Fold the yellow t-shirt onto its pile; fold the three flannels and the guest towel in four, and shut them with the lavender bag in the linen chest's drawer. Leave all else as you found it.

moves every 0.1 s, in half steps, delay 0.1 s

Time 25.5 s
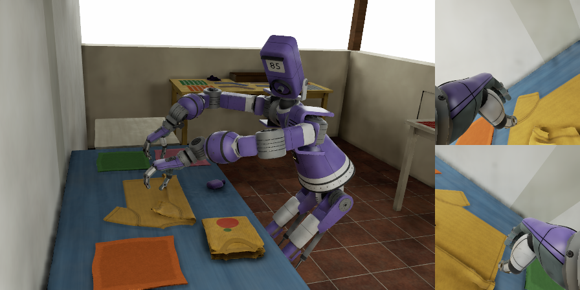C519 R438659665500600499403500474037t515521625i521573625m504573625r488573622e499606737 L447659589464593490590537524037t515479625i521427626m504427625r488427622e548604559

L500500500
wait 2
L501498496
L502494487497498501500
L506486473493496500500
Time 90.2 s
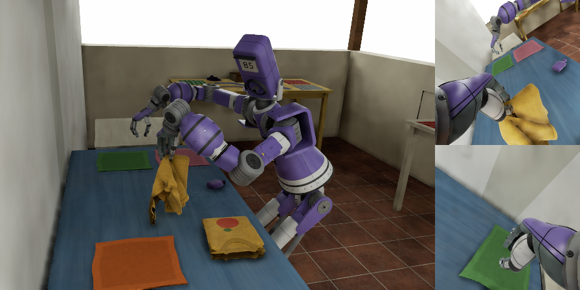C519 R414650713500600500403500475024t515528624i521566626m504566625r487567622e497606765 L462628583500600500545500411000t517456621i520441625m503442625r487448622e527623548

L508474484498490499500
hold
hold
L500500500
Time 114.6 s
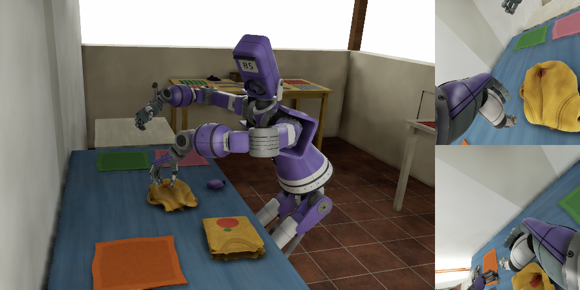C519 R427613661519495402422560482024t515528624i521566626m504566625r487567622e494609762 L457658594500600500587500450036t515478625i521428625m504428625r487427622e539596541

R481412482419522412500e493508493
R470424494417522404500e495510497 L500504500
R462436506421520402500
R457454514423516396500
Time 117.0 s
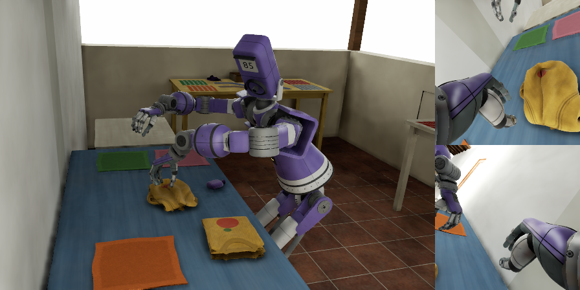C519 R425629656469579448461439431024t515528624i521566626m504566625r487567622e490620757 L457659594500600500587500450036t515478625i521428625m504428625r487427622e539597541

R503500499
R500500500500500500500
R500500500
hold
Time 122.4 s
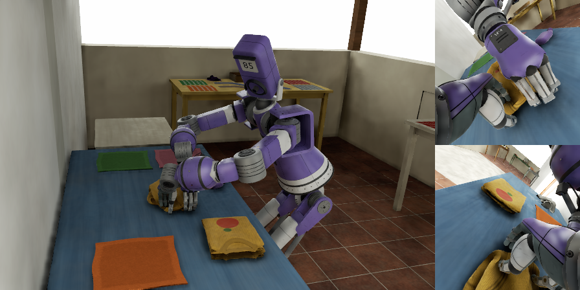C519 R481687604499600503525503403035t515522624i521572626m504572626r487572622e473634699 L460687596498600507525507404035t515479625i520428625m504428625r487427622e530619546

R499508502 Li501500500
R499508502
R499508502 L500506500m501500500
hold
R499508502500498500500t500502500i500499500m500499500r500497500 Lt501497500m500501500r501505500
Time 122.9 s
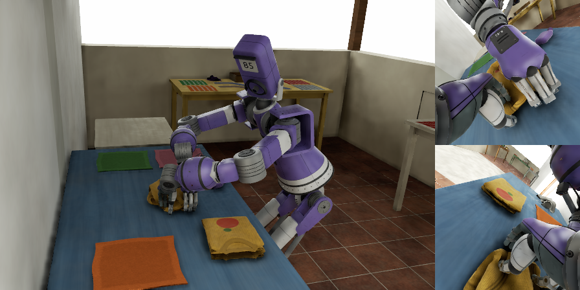C519 R481688604499600503525503403035t515522624i521572625m504572625r487572622e473635700 L460687597497600507526507404035t515479625i521429625m504428625r487427622e530620546

Rt501510498i500494499m500497499r500494500 L502506501t501489498i500505499m500503499r501506500
R498506503500500500500t501518496i500490498m500495498 L501506503t500496500i500504500m500504500r500504500
Rt502525493i499485497m500493498 Lt500494499i500503500m500502500r500503500
R498504503t502520494i499488497m500493498r500497500 L500506500t501486496i500508498m500504499r500503500
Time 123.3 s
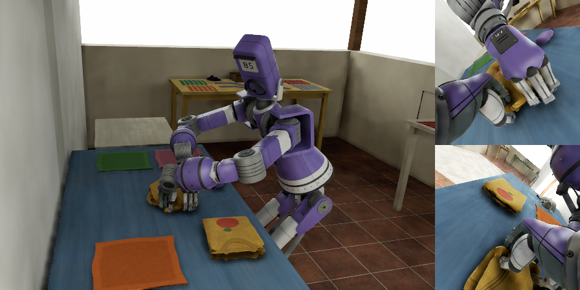C519 R481688605499600503526503403012t516537621i521562624m504567624r487566622e473635700 L460687597497600507526508404025t515472624i521432625m504431625r488433622e530620546

R499504502t502515495i500490497m500493499r500496500 L502506501t502475491i499514496m500507498r500503500
R501504503t501510497i500492498m500494499r500495500 L501506503t502477491i499514496m500508498
R501504503t501510496m500495499r500495500 Lt502486495m500506499r500502500
R499506504t501511496i499490497m500495500r500496500 L499506502i500509498m500505500r500503500
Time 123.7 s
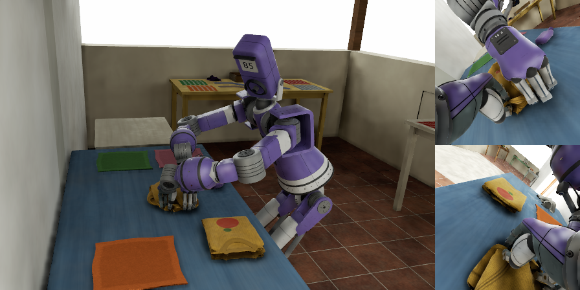C519 R481688605499600502526502403000t517545619i521559624m504560623r487561622e473635701 L460688598497600507525507404001t516455619i520440623m504438623r488436622e530620546

Ri500489497m500496500r500496500 Lt502489496i500510498r500503500
R499508504t501512495i500488496m500496499 L499506502t502488495i500511497m500505499r500504500
R498508506t501513495i500487496m500495499r500497499 Lt502487494i499512496m500506498r500504500
Rt501514494i499486495r500497499 L501508503t501486494
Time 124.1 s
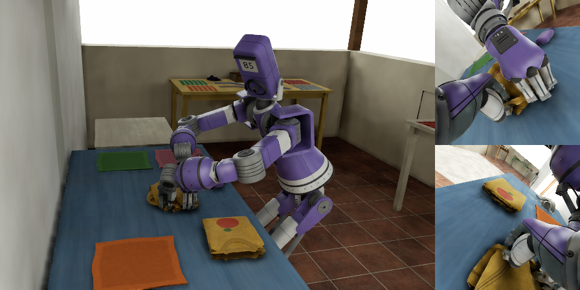C519 R480688606499600502526502403000t517545620i521559624m504557623r487558622e473635701 L460688598497600507525507404000t516455620i521441624m504440623r488441622e529620546

R498508506 L501506503r500502500
R498508506t501515493i499485495m501495498r500497500 L499506504t502485494i500512496m500505499
R497508508 Lr500501500
R497508508t501516493i499484494m500495498 L499506504i500513496m501505499
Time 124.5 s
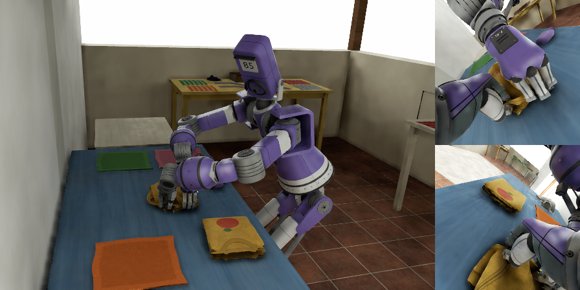C519 R480688606499600502526502403000t517545620i521559625m504556624r487554621e473635702 L460688598497600507526507404000t516455621i521441624m504441624r488443622e529620546

R497508508m500494498 Lt502484492i499514495m501506498r500502500
Rr500499500
R498508506t501517492i499484494
Ri499483494r500499500 L501506503
hold
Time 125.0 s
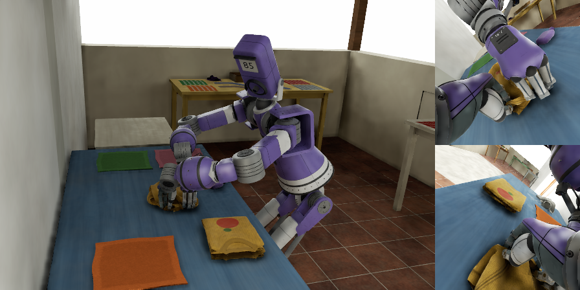C519 R480688607499600502526502403000t517545621i521559625m504555624r487553622e473635702 L460688599497600507526507404000t516456621i521441624m504442624r488444622e529620547

Rm500494498r500499500
Rt501518492
Ri499483493r500499500
Rm501494497r500499500 Lt502483492i500514495m500506498
Rt501519491m501493497r500498500
hold
Li499514495r500501500
Ri498482493
R499504504 L500504500t501482492
R499492504 L496492499499500497500i498514494
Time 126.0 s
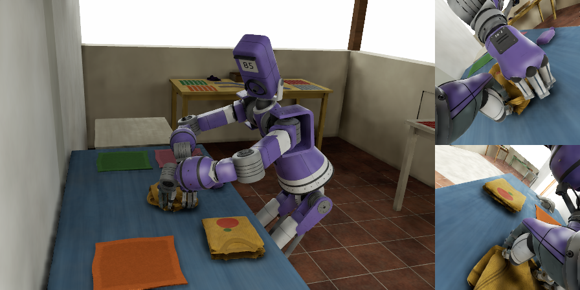C519 R480688607499600502526502403000t517545622i522558625m504555624r487551622e473635702 L460687599497600507526507404000t517456621i522441625m504443624r488445622e529620547

R501476503 L491478499
R503460499 L484462499i499515494m500506498r500501500
R504450501m500493497 L479452496i500516494
R506444502497500501500 L473446494
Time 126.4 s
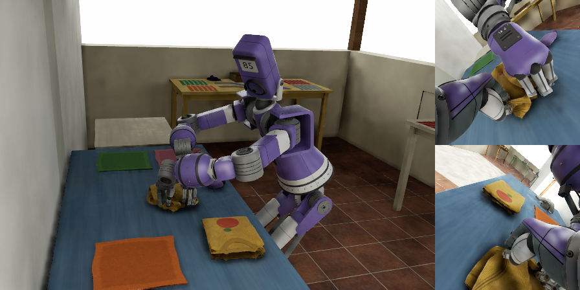C519 R481682607499600503526503403000t516545622i521557626m504554624r487551622e472631703 L457682599498600507526507404000t516455621i521441625m504443624r488446622e527617547

R508442503 L470444494t502482492e481472511
R508444503497502498500i499482493 L468446498m501506498
R508444503497502498500t502520490 L466444497500498500500
R508448506496502499500r500499500 L464448496t502481491i499517493m501507497r500501500
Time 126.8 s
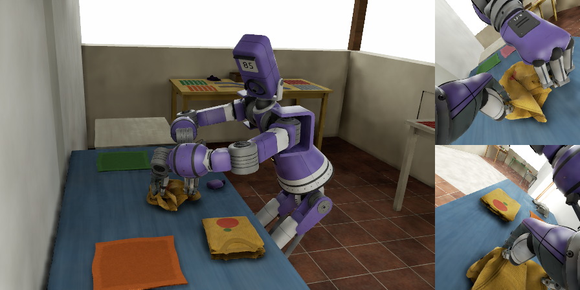C519 R482670608500600500525500403000t516545622i521557626m504554625r487551622e471626704 L451670598498600507526507404000t517455621i521440625m504443625r488446622e523612550

R510448507494502498500m501493497e494474516 L462448496503496499500
R511446509492504497500 L460448500504496501500
R509448511492506497500t502521490 L460450500503496502500
R514450512492506497500 L456450497503494502500
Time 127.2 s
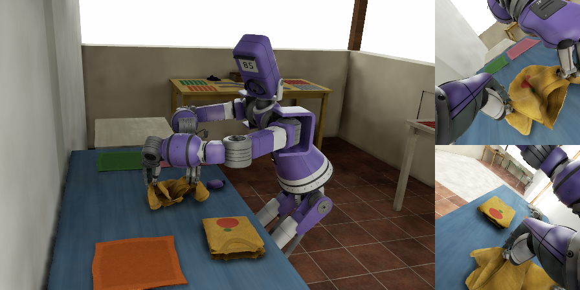C519 R484659609501600495523495403000t516545622i521557626m504554625r487550622e470622708 L443659597498600509528509405000t517455622i521440625m504443625r488447622e518609555

R514454512492506497500 L456454497503494502500
R511460512492504497500i499482492 L460460500503494502500e470478531
R511466512494504498500 L462464499503494502500
R508474510494504498500 L469472499503496502500
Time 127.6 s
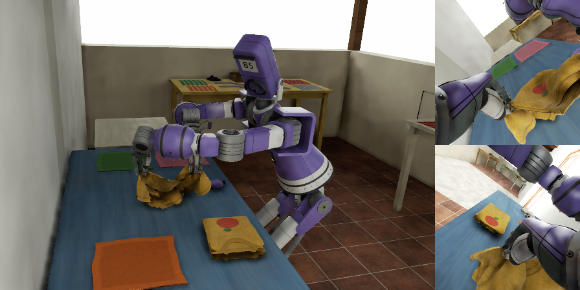C519 R487650611502599490519490402000t516545622i520557626m505554625r487550622e470619712 L434650597497599511532512406000t517455622i521440625m504443625r488447622e512605561

R506482506496504499500 L480482501502498501500
L490492501502498501500
R502498501
hold
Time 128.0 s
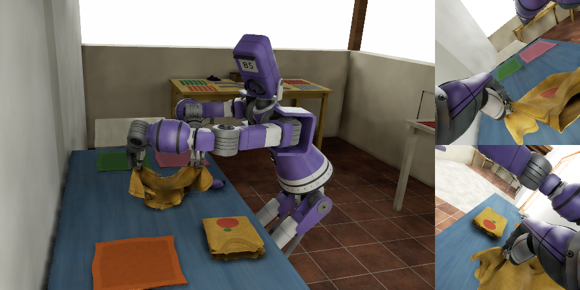C519 R488646613502599487517487402000t516545622i520557626m505554625r487550622e470618713 L430646597495599513534514407000t517455622i521440625m504443625r488447622e510605564

hold
hold
hold
hold
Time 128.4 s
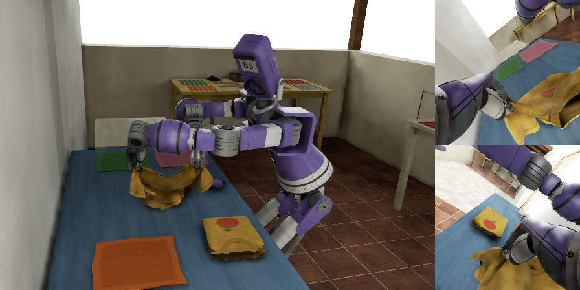C519 R488646613502599487517487402000t516545622i520557626m505554625r487550622e470618713 L430646597495599513534514407000t517455622i521440625m504443625r488447622e510605564

hold
hold
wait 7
R498490499498500499500 L497490498503496499500
R497476501496502499500 L491476496504492501500
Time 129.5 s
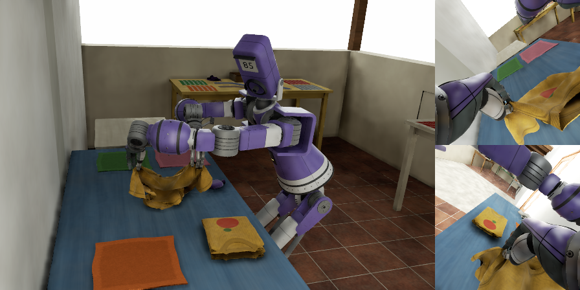C519 R488646613502599487517487402000t516545622i520557626m505554625r487550622e470618713 L430646597495599513534514407000t517455622i521440625m504443625r488447622e510604564

R497462501493504500500 L486462496506486502500
R496452499493506500500 L486452496507482504500
R496444499491506499500e498472506 L483444493510480507500
R496438499489506498500e499470509 L481438492512478508500
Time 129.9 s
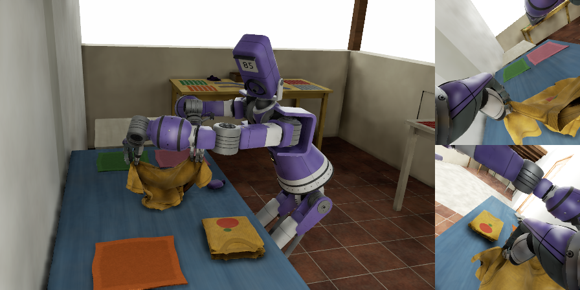C519 R487638612502598482514482403000t516545622i520557626m505554625r487550622e470614715 L427638596492598517544519412000t516455621i521440625m504443625r488447622e511601562

R494434501489506498500 L483436493512478508500
R494434501491506499500 L486432493512478508500
R496436499491506499500 L486436493512478508500e516474491
R496436499491506499500 L486436493512480508500e516468491
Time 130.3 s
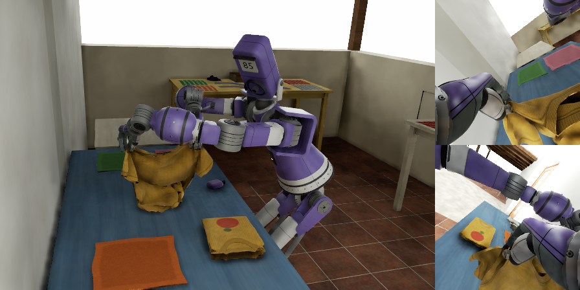C519 R486624612502597475509475404000t516545622i520557626m505554625r487550622e470609716 L423624595484596524556529422000t516455621i521440625m504443625r488447622e514597560

R497434501489506498500 L487434494511480509500e517472489
R497432501489506498500 L489434495511482509500
R497432501491506499500 L491434496509482511500
R498434499490506501500 L492432494509482511500
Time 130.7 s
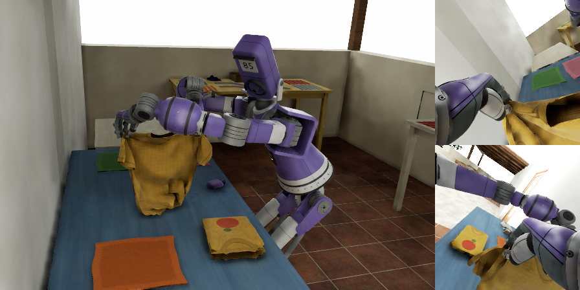C519 R486612612502595469505469405000t516545622i520557626m505554625r487550622e470605716 L420612594475593528563537432000t516455621i521440625m504443625r488447622e517593558

R498436496490506501500 L493434493509484511500
R498434496491506499500e502466497 L493434493509484511500
R499434497491506499500e506464499 L493434493508484510500
R499432497490506501500 L494434494508484510500
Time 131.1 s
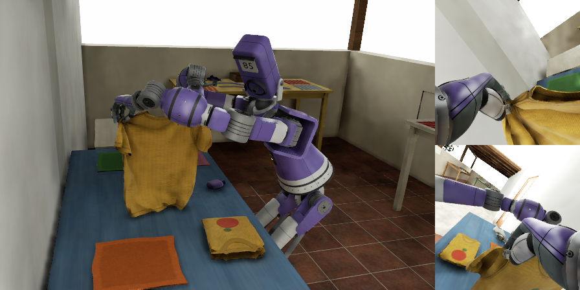C519 R485595611501592462500462408000t516545622i520557626m505554625r487550622e471596715 L418595593463588530568548445000t516454621i521440625m504443625r488447622e520587557

R499432497492506502500 L494436494509486511500e513474499
R501434496493504500500 L496434492508486513500
R502438494493504500500 L497438493507488512500
R501448496493504500500 L499450494506490509500
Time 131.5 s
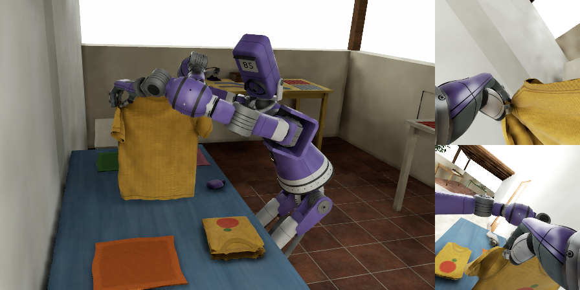C519 R485583610499590457497457410000t516545622i520557626m505554625r487550622e471591714 L417583591454583531569556454000t516454621i521440625m504443625r488447622e522583556

R499456497494504501500 L498456496504492508500
R501470498496502499500 L499470497503494507500
R501482498 L499484497
L499496497
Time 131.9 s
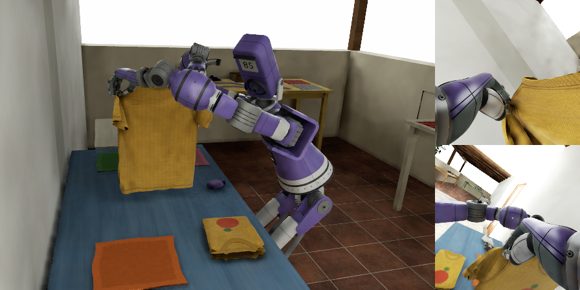C519 R485573609498588453495453412000t516545622i520557626m505553625r487550622e472586712 L416573590447579531568561460000t516454621i521440625m504443625r488447622e524580557

R500500500
L499500502
hold
hold
